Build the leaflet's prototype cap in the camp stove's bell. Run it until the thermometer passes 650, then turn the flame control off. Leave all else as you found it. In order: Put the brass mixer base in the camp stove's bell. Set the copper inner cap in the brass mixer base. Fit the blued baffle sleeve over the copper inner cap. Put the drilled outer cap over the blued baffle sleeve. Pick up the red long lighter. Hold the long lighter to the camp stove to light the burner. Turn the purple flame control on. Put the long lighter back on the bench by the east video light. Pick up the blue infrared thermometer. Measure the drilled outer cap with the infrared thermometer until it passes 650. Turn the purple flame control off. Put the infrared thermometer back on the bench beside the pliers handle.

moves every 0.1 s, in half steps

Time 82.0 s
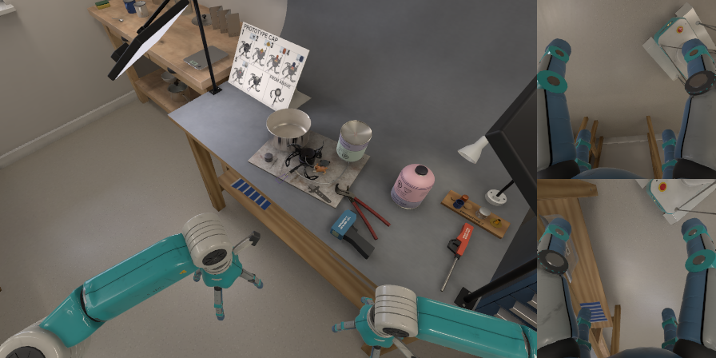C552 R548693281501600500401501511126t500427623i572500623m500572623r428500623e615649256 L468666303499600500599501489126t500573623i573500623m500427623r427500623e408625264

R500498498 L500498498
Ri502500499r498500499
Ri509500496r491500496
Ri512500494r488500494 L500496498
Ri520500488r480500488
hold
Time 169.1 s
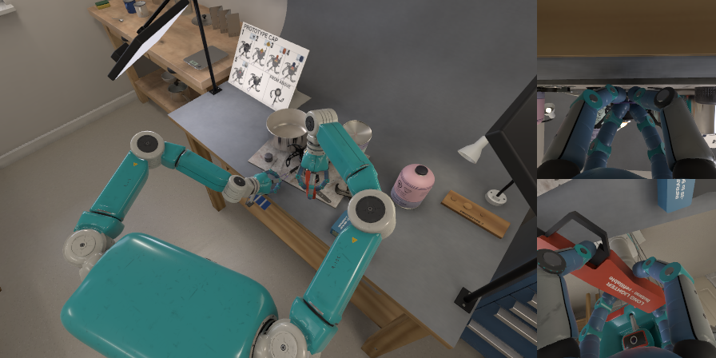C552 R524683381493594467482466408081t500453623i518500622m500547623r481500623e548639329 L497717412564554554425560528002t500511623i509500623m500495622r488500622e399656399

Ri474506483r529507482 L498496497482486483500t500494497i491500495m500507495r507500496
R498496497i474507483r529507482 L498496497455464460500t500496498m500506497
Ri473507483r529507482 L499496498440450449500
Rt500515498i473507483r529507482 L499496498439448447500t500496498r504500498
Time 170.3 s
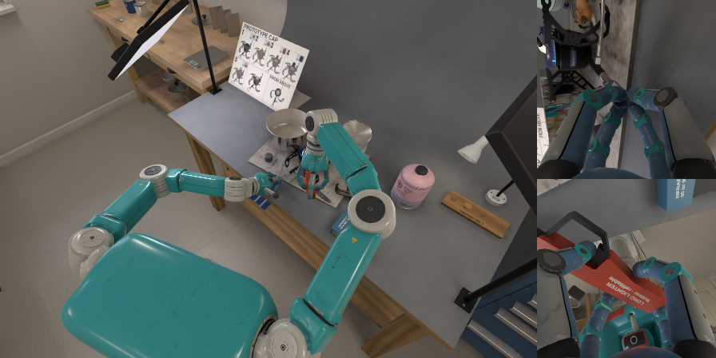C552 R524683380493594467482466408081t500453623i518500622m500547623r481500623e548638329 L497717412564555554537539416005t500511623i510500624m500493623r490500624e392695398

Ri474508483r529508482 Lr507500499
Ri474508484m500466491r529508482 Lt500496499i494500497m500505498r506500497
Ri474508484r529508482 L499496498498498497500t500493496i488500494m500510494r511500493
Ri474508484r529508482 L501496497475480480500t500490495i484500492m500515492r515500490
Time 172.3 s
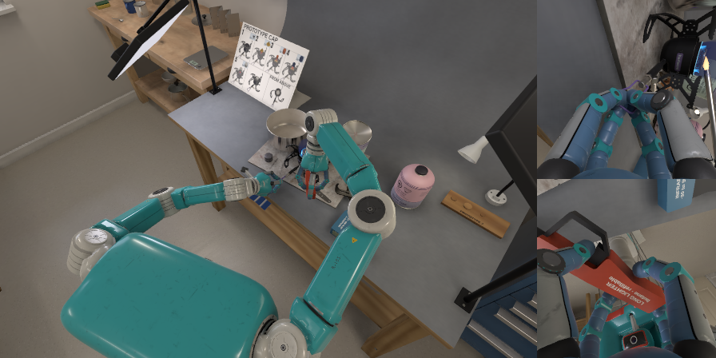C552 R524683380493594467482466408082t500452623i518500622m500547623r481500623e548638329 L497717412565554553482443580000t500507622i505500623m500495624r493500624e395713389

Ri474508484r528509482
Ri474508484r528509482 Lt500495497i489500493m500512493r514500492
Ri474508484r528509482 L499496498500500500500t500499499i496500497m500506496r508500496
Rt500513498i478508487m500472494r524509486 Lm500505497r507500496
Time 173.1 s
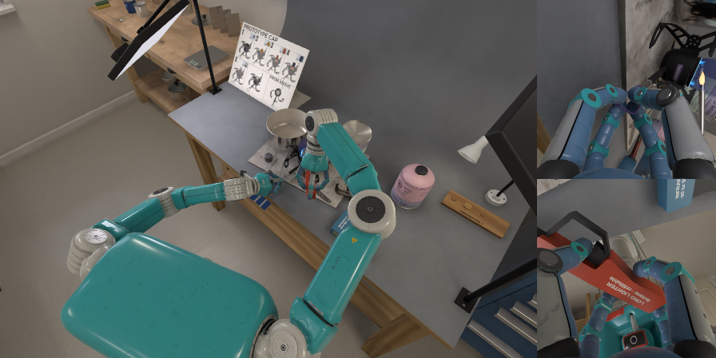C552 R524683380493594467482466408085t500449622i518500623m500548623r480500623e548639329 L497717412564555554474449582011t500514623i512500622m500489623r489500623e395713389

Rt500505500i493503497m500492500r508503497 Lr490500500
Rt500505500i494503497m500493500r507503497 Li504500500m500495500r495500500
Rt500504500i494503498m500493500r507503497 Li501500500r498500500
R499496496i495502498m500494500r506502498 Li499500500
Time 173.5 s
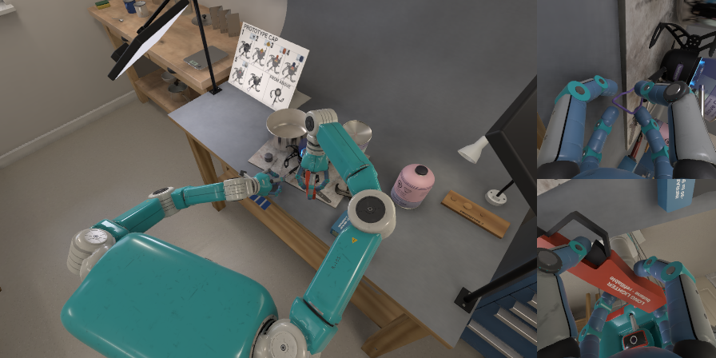C552 R524683380493594467482466408088t500448623i519500623m500549623r480500623e548639329 L497717412564555554474449582028t500520623i521500623m500479623r479500623e395713389

R496488476i495502498r506502498 L496494493m500501500
R492480452500502500500i495502498m500495500r506502498 L492490491r501500500
R494472430501508497500i495502499r506502498 L488488489
R501472418500518493500t500504501i496502499r506502498e543470438 L487488487t500499500i499500500
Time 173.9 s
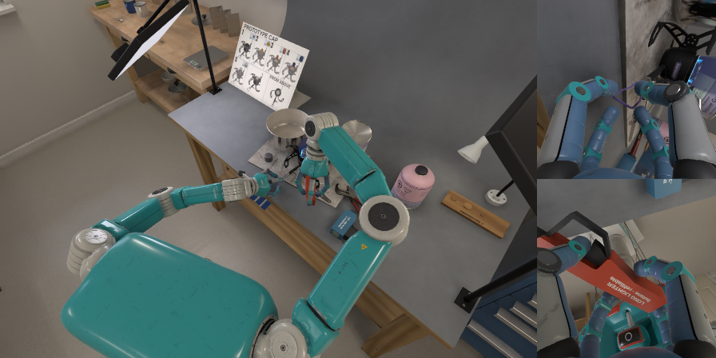C552 R523680371493594467479467408089t500447622i519500623m500549623r480500623e554636322 L496716410564555554474449582027t500520623i521500623m500480623r480500623e395713389

R513480425498536487500i495502498r505502498e540470433 L487486487
R523490437500554481500i495502498r505502498e535476436 L487486487
R531496449501562480500i495502498r505502498e531484441 L485488488
R532498455501562480500i495502498r505502498e526488445 L485486488
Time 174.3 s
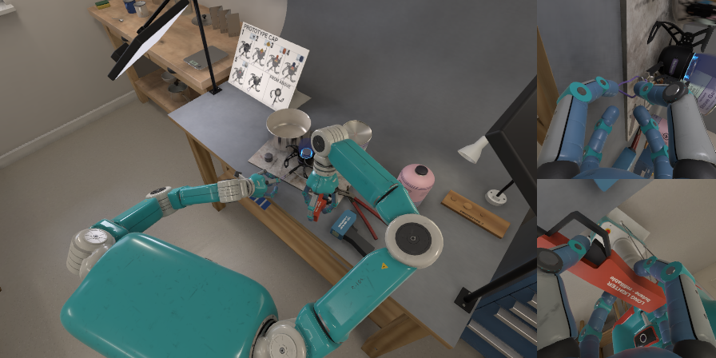C552 R527678357494595470444472422089t500446623i519500623m500549623r480500623e562630308 L493713408564555554474449582026t500519623i520500623m500480623r480500623e393713389

R532498457500562481500i495502498r506502498e521488448 L484484487
R531500460500562481500i495502498r506502498e519490449 L481482489
R533500459502564482500i495502498r505502498e520492446 L473480503
R533500459502564482500i495502498r505502498e519494445 L469480518501502502500
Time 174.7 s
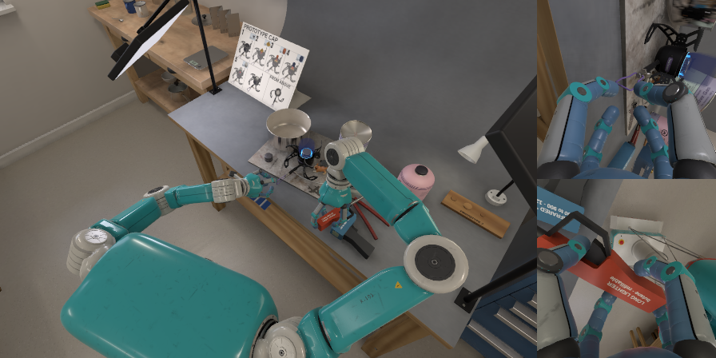C552 R535679348495596474411484457089t500446623i519500623m500549623r480500623e567628296 L488710407564555554474449582026t500519623i520500623m500480623r480500623e390712390

R533500459501564483500i495502498r505502498e517498446 L467482529
R531500460502562484500i495502498r506502498e514500445 L464484536503502501500
R533500459502562484500i495502498r506502498 L463484539
R532500457502564484500i495502498r505502498 L466482539501502502500
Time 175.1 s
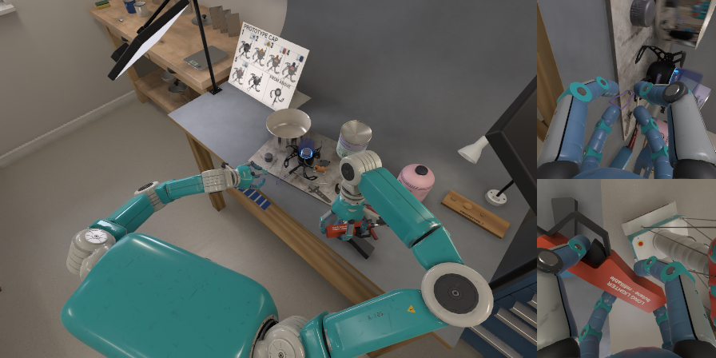C552 R542679340495597478400496503089t500446623i519500623m500549623r480500623e570628283 L481707415565554554476448582026t500519623i520500623m500480623r480500623e382710393

R532502457502564484500i496502498r505502498 L466482539
R533500459503564486500i496502498r505502498 L464482540503500501500
R533500459501564487500i495502498r506502498 L464484540503500501500
R532500457501564487500i495502498r506502498 L465484538501502502500
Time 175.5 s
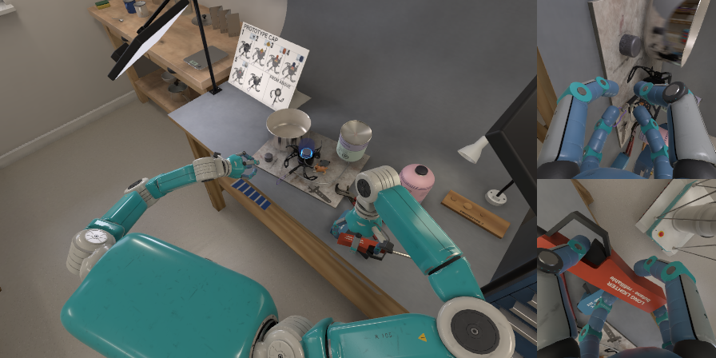C552 R549680331496598482414506550089t500446623i519500623m500549623r480500623e573631271 L473704424564554554477447581026t500519623i520500623m500480623r480500623e374707395

R533500459501564487500i495502498r506502498 L464484540501502502500
R531500460502566489500i495502498r505502498 L464484540503502501500
R531502460503564491500i495501498r505502498 L465484538503502501500
R532502457503564491500i495501498r505502498 L463484539
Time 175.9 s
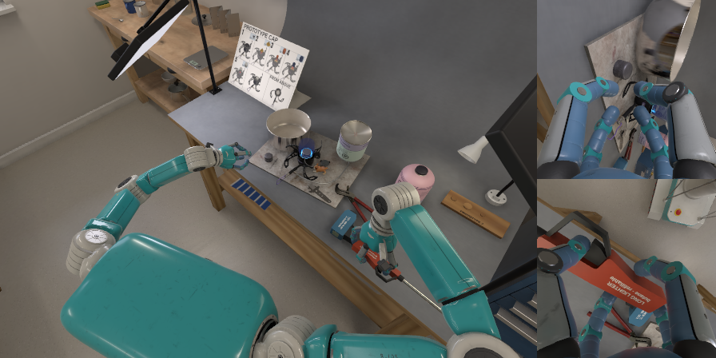C552 R557681322497599486449510585089t500446623i519500623m500549623r480500623e574636259 L465701433565554553479445581026t500519623i520500623m500480623r480500623e367704396

R532500457503566491500i495501498r506502498 L464482540502500503500e467478505
R532500457503566491500i495501498r506502498 L464482540e470476505
R533500459502564492500i495501498r506502498 L466482539503502501500
R533500459503564493500i495501498r505502498 L466484539503502501500
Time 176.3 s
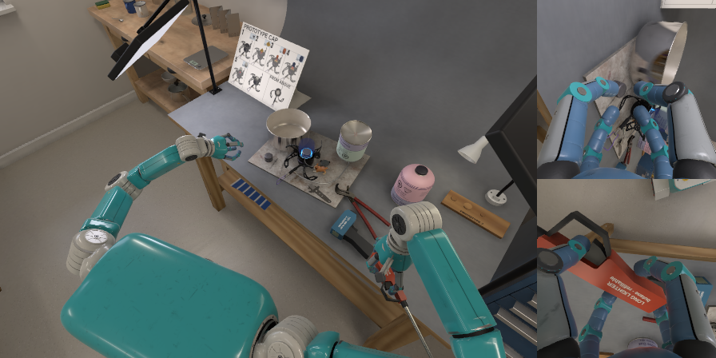C552 R564682313498600490497510599089t500446623i519500623m500549623r480500623e574642248 L458698442564554554480444580026t500519623i520500623m500480623r480500623e360700396

R533500459504564495500i495501498r505502498 L464484540
R533502459504566495500i495501498r505502498 L464482540503500501500
R533502459504566495500i495501498r506502498e491536458 L466482539503502501500
R530500459504564495500i495501498r506502498 L463484539501502502500
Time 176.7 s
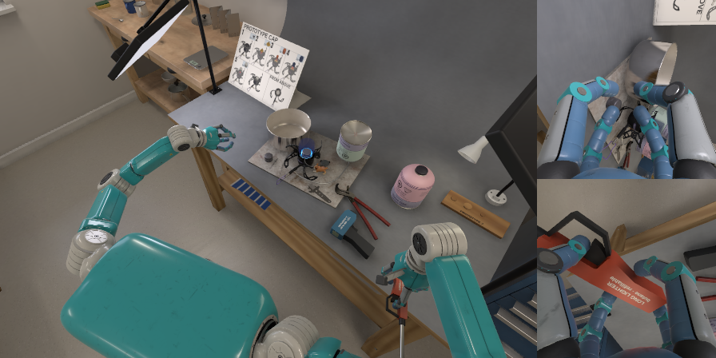C552 R571683305499600495545505589089t500446623i519500623m500549623r480500623e572649238 L450695451564554554482443580026t500519623i520500623m500480623r480500623e356696396

R531500460505564497500i495501498r505502498 L463484539
R533502459503564498500i495501499r505502498 L466484539503500501500
R527500465503556498500i495501499r505502498 L472486533504500502500
R520500472503544498500i495501498r506502498e483504471 L476488525
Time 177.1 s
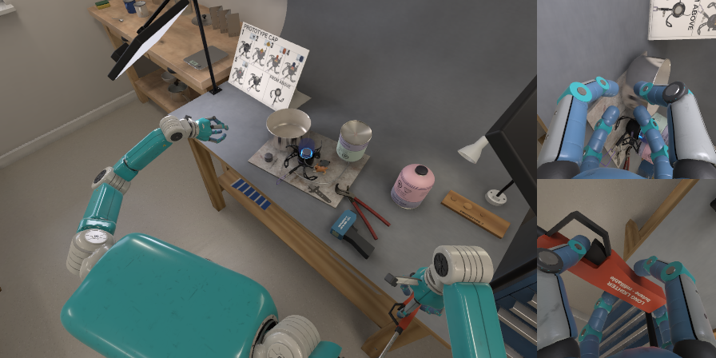C552 R578683297500600499581501559089t500446623i519500623m500549623r480500623e569655230 L443693459564554554483441579026t500519623i520500623m500480623r480500623e353693397

R511498483502524499500i495501498r505502498e486492478 L486492514
R503498493500508500500i495501498r505502498
Ri496501498r505502498
R500496500i496501498r505502498
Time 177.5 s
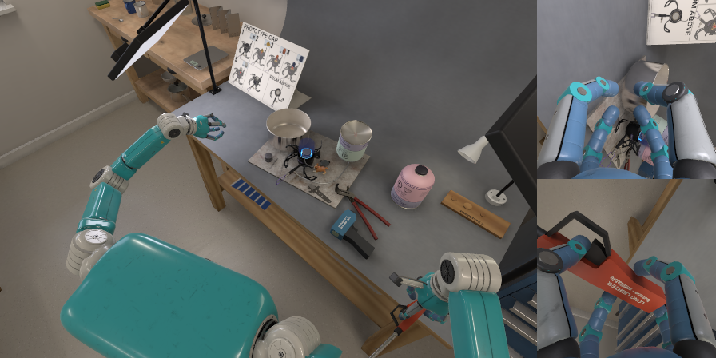C552 R580684295500600500587500549089t500446623i519500623m500549623r480500623e567654227 L441692462564554554483441579026t500519623i520500623m500480623r480500623e352692397

Ri495501498r506502498
Ri495501498r506502498
Ri495501498m501495500r505502498 L499498498500502500500 B503500503
Ri495501498m501495500r505502498 B512500511
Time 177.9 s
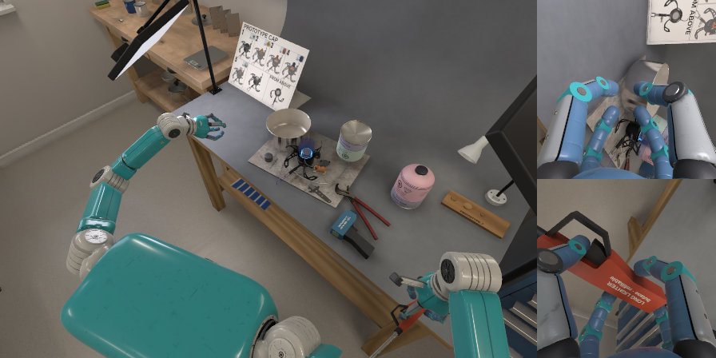C552 R580683295500600500587500549089t500446623i519500623m500549623r480500623e567654228 L441692462564554554483441579026t500519623i520500623m500480623r480500623e352692397

Ri495501498m501495500r505502498 B526501526
Ri495501498m501495500r505502498 B539501540
R501500509i495501498m501495500r506502498 L499502506 B549502549
Ri495501498m501495500r506502498 B555503557
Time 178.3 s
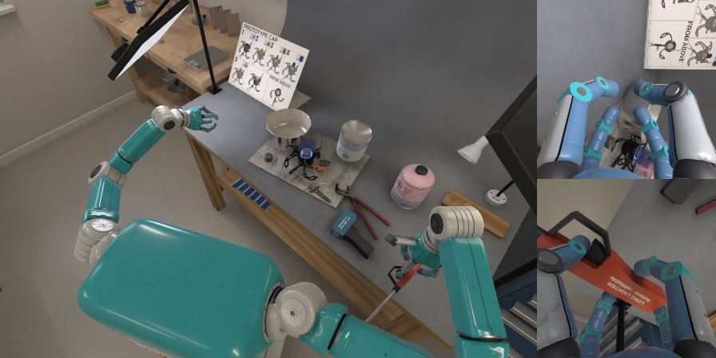C552 R583683319500600500583500556089t500446623i519500623m500549623r480500623e578654257 L432692474560554559477441577026t500519623i520500623m500480623r480500623e347692403

Rt500505500i495501498m501495500r505502498 B558505557
R498496501i495501499m501495500r505502498 L496500502500498500500 B557506551
Ri495501499m501495500r505502498 L498498501 B551506540
Ri495501498m501495500r506502498 B541508523
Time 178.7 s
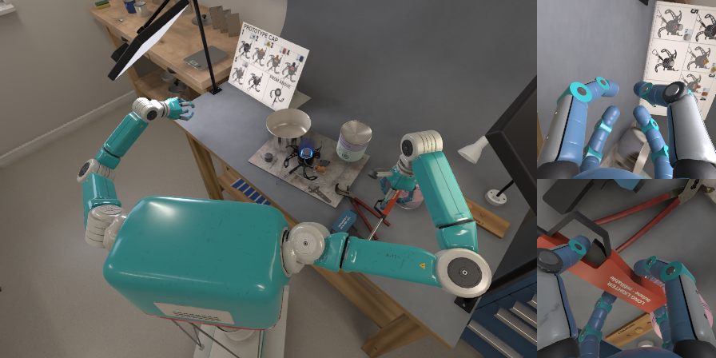C552 R584684371500600499570500572089t500447623i519500623m500549623r480500623e591654308 L404692493546555570462441571026t500519623i520500623m500480623r480500623e336692406

R500496494i495501498m501495500r505502498 B528509505
R501496487i495501498m501495500r505502498 L504492493 B514510489
Ri496501498m501495500r505502498
Ri496501498m501495500r505502498
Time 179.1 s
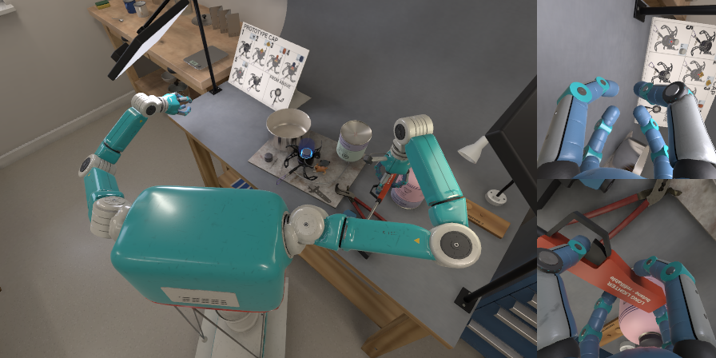C552 R584684384500600500567500574089t500447623i519500623m500549623r480500623e592654317 L401692500544554572460441570026t500519623i520500623m500480623r480500623e336692412

Ri495501498m501495500r506502498 L496500501
Ri495501498m501495500r506502498
Ri495501498m501495500r505502498 L501496498500502500500
Ri495501498m501495500r505502498 L501494496
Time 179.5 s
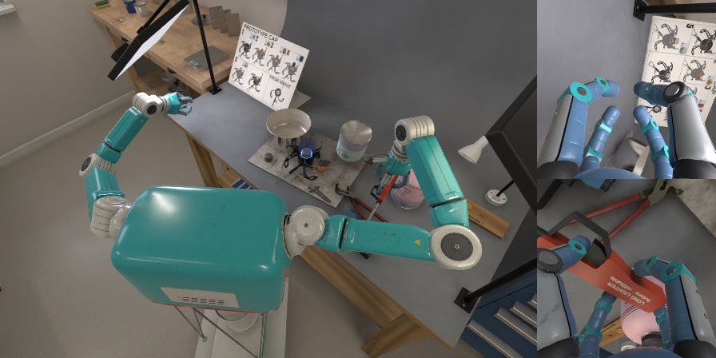C552 R584684384500600500568500574089t500447623i519500623m500549623r480500623e592654317 L401692501544555571460441570026t500519623i520500623m500480623r480500623e336692412

Ri495501498m501495500r505502498
Ri495501498m501495500r505502498
Ri495501498m501495500r505502498
R501496496i495501498m501495500r506502498 B500500500
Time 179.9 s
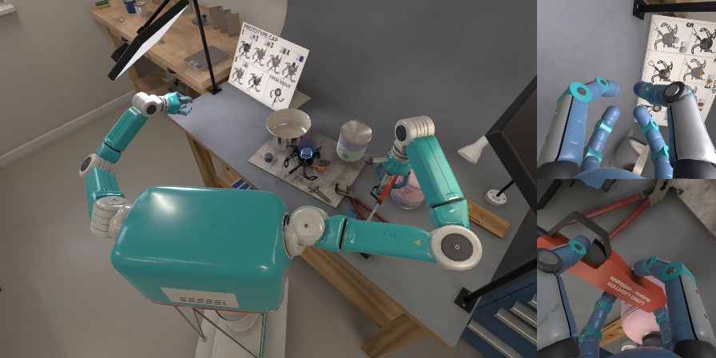C552 R584684384500600500568500574089t500447623i519500623m500549623r480500623e592654317 L401692501545554571460441570026t500519623i520500623m500480623r480500623e336692412

R519492480i495501498m501495500r506502498
R542484457i495501498m501495500r505502498e487502460
R562484439i495501498m501495500r505502498e478494442
R574488431i495501498m501495500r505502498e472490437
